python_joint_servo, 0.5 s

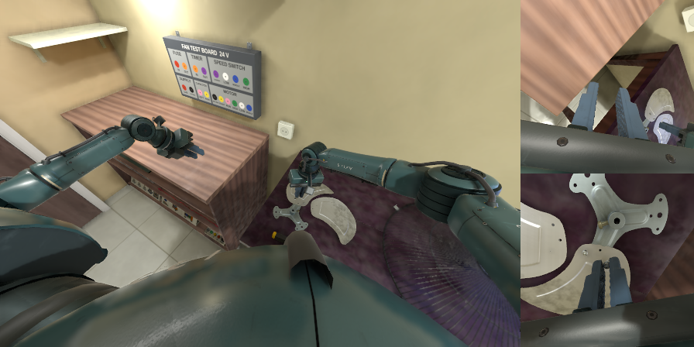R joints 72 12 -101 60 -96 67 -146, 522 -55 824, -3 6 -100, -29 96 6, 8. L joints 32 63 -36 97 77 -57 -140, 529 335 959, 49 -34 -81, 22 -85 48, 23. Torso joints 468. Base. Head 11 49. Camera 106 15 1394, 65 13 -75, 20 -98 0
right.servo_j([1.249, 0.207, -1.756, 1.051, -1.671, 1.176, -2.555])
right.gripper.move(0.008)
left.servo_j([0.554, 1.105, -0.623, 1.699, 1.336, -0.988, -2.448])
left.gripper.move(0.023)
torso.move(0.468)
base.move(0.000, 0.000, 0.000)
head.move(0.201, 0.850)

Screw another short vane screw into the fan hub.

right.servo_j([1.192, 0.147, -1.807, 0.940, -1.721, 1.121, -2.773])
right.gripper.move(0.005)
left.servo_j([0.666, 1.094, -0.797, 1.777, 0.840, -1.021, -2.506])
head.move(0.201, 0.847)
